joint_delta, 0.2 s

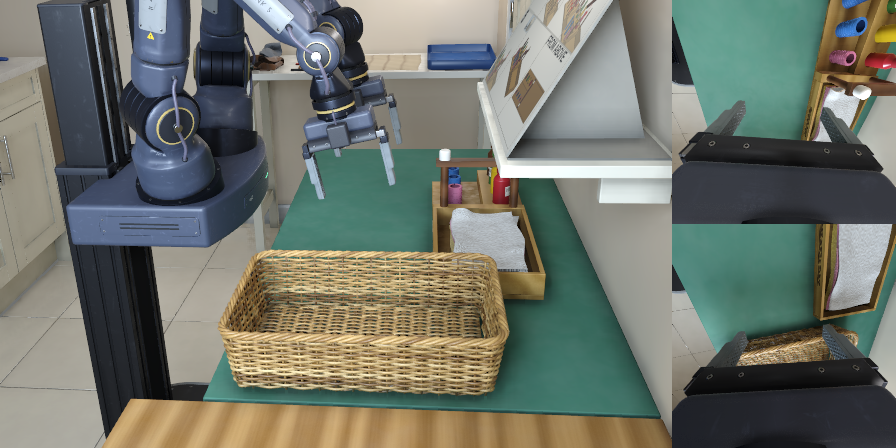R joints -42 16 -51 122 -10 33 -91, 403 -257 186, 22 0 -98, 98 0 22, 110. L joints -73 45 -44 107 9 40 119, 403 -28 186, 21 0 -98, 98 0 21, 110. Torso joints 565. Base. Camera 536 -1430 611, -13 91 -39, 99 13 -4

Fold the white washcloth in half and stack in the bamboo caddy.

R501500501498501505500500 L502498501500501503499500 B500500500
